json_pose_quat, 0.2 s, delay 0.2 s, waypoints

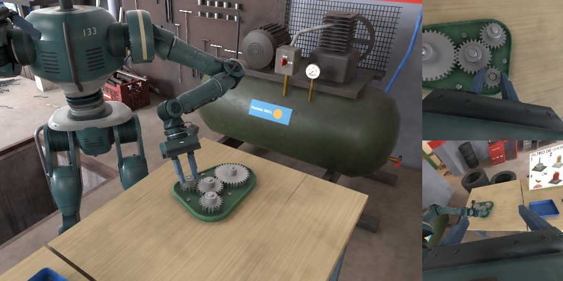R 357 -84 469, 47 72 -50, 79 -60 -11, 110. L 399 291 52, 51 14 -85, 28 -96 1, 34. Base. Camera 1238 142 671, -84 22 -50, 25 97 0
{"right": {"position": [0.357, -0.084, 0.469], "rotation": [0.265, -0.788, -0.361, -0.421], "gripper": 0.110}, "left": {"position": [0.399, 0.291, 0.052], "rotation": [0.033, -0.951, -0.140, -0.272], "gripper": 0.034}, "base": [0.000, 0.000, 0.000]}

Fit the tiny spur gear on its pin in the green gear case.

{"right": {"position": [0.356, -0.084, 0.469]}, "left": {"position": [0.399, 0.292, 0.048], "rotation": [0.032, -0.952, -0.134, -0.273], "gripper": 0.000}}
